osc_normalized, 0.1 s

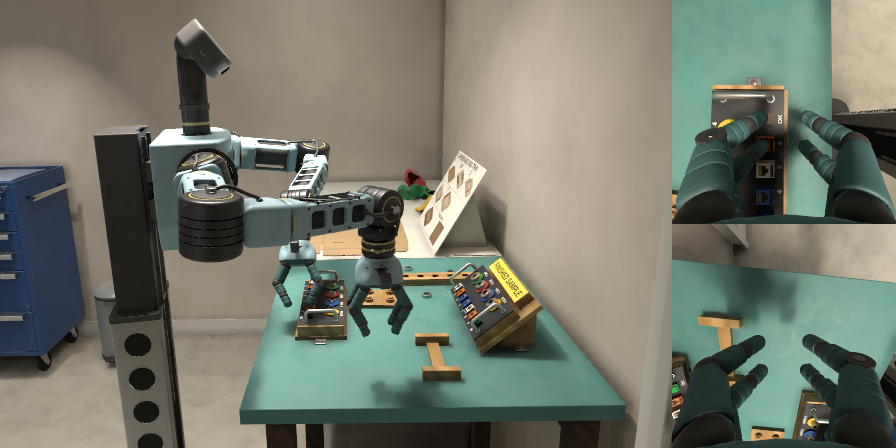R 364 -390 112, 0 0 -100, -99 11 0, 38, tips 18 -27 131, 19 27 131, -19 26 131, -19 -26 131. L 247 -135 67, -8 -41 -91, -98 21 -1, 33, tips 19 24 131, 19 -25 131, -19 -26 131, -19 24 131. Base. Camera 115 -1324 561, 18 95 -26, 98 -19 -3

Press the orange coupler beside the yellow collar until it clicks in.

[0.000, 0.000, 0.000, 0.000, 0.000, 0.000, 0.32, 0.000, 0.000, 0.000, 0.000, 0.000, 0.000, 0.000, 0.000, 0.000, 0.000, 0.000, 0.000, 0.004, 0.000, -0.005, 0.000, 0.000, 0.000, 0.42, 0.000, 0.000, 0.000, 0.000, 0.000, 0.000, 0.000, 0.000, 0.000, 0.000, 0.000, 0.000, 0.000, 0.000, 0.000]
